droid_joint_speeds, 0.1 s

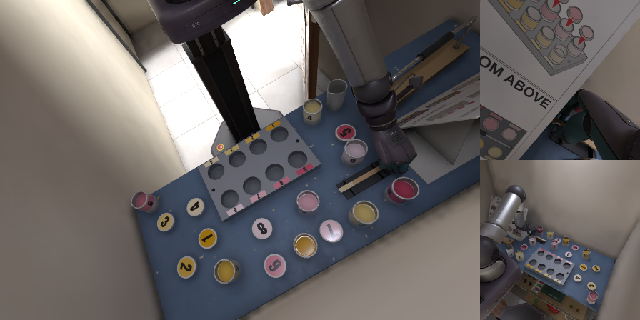R joints -19 80 13 78 54 -30 -41, 611 248 34, 6 0 -100, 100 0 6, 7, tips 15 35 125, 24 57 126, 6 57 125, -9 40 59, -20 38 54. Torso joints 875. Base. Camera 733 -88 697, -47 -2 -88, 43 87 -25

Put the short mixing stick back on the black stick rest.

[0.00, 0.05, 0.00, -0.04, -0.02, 0.00, 0.02, 1.00, 0.000, 0.000, 0.000, 0.000, 0.000, 0.000, 0.000, 0.000, 0.000, 0.000, 0.000, 0.000, 0.000, 0.000, 0.000, 0.000, 0.000, 0.000, 0.00]
